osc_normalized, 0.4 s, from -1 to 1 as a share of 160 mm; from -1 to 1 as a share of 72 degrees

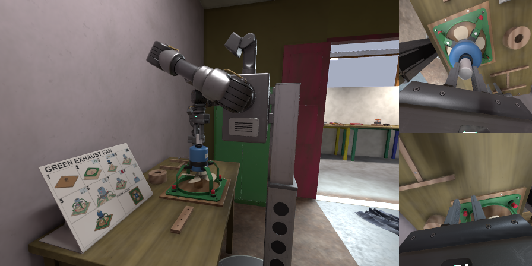R 398 -216 141, -2 7 -100, -99 -11 1, 27. L 299 2 296, 0 1 -100, 90 -44 0, 28. Base. Camera -50 950 459, 34 -93 -14, -94 -34 0

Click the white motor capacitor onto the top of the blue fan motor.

[0.000, 0.000, 0.000, 0.000, 0.000, 0.000, 0.52, 0.015, 0.002, -0.036, -0.009, 0.000, 0.000, 1.00, 0.000, 0.000, 0.000]
